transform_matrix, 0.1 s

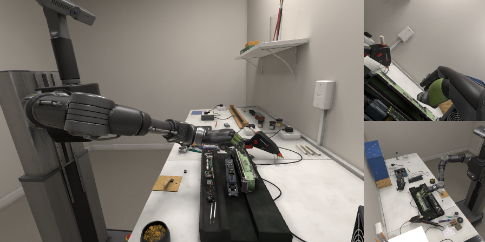R 658 -25 123, 61 -5 -79, 79 -4 62, 15, tips 16 34 113, 25 66 113, 7 65 114, -11 66 112, -28 68 99. Camera 566 -599 391, -16 95 -25, 99 15 -8
matrix: 0.064 0.786 0.615 0.658 0.998 -0.043 -0.049 -0.025 -0.012 0.617 -0.787 0.123; gripper: 0.015; thumb: 0.016 0.034 0.113; index: 0.025 0.066 0.113; middle: 0.007 0.065 0.114; ring: -0.011 0.066 0.112; little: -0.028 0.068 0.099

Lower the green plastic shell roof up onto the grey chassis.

matrix: 0.065 0.784 0.618 0.658 0.998 -0.042 -0.052 -0.025 -0.015 0.620 -0.785 0.123; gripper: 0.013; thumb: 0.016 0.035 0.113; middle: 0.007 0.065 0.113; ring: -0.011 0.065 0.112; little: -0.028 0.069 0.099
